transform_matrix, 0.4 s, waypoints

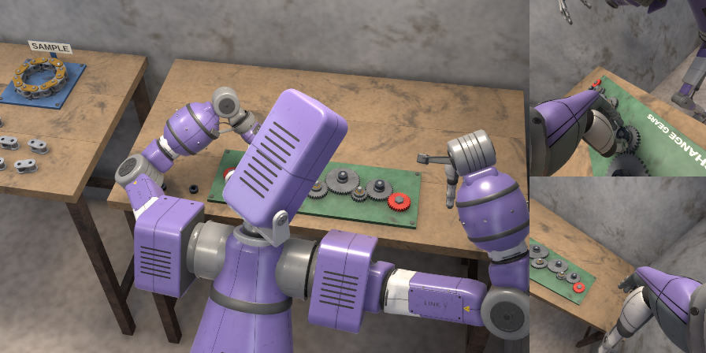R 320 -364 307, 0 0 -100, 100 0 0, 96, tips 15 -12 123, 21 106 124, 4 106 125, -13 107 122. L 475 99 63, -1 -3 -100, 15 99 -3, 24, tips 15 -27 124, 23 -67 125, 6 -67 125, -10 -40 66. Base. Camera -677 -317 1390, 63 23 -74, 28 -96 -6
right matrix: 0.000 1.000 0.000 0.320 1.000 0.000 0.000 -0.364 0.000 0.000 -1.000 0.307; gripper: 0.096; thumb: 0.015 -0.012 0.123; index: 0.021 0.106 0.124; middle: 0.004 0.106 0.125; ring: -0.013 0.107 0.122
left matrix: -0.988 0.154 -0.006 0.475 0.154 0.988 -0.030 0.099 0.001 -0.031 -1.000 0.063; gripper: 0.024; thumb: 0.015 -0.027 0.124; index: 0.023 -0.067 0.125; middle: 0.006 -0.067 0.125; ring: -0.010 -0.040 0.066
base: 0.000 0.000 0.000

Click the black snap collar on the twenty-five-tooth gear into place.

right matrix: -0.001 1.000 0.000 0.320 1.000 0.001 0.000 -0.364 0.000 0.000 -1.000 0.307
left matrix: -0.988 0.154 -0.004 0.476 0.154 0.988 -0.003 0.099 0.003 -0.004 -1.000 0.054; gripper: 0.025; thumb: 0.015 -0.027 0.125; index: 0.023 -0.068 0.125; middle: 0.006 -0.066 0.125; ring: -0.010 -0.040 0.067
